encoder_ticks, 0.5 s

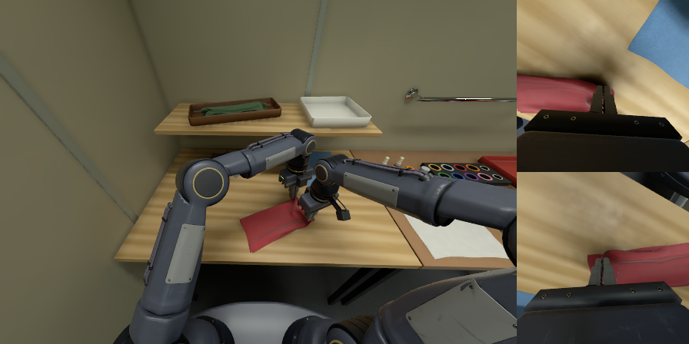R joints -12 10 2 111 -20 61 -2, 389 -176 43, 5 5 -100, -43 90 3, 2. L joints -31 60 22 53 -29 87 -102, 485 -133 43, -7 -2 -100, 43 -90 -2, 2. Torso joints 308. Base. Head 0 42. Camera 56 -1 549, 74 0 -67, 0 -100 0
1909,2162,2070,3315,1818,2747,2029,2,1693,2728,2295,2655,1719,3042,885,2,308,0,0,2048,2047,2527

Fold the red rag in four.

1908,2167,2070,3324,1816,2734,2036,4,1699,2724,2294,2673,1718,3028,886,4,308,0,0,2048,2047,2528
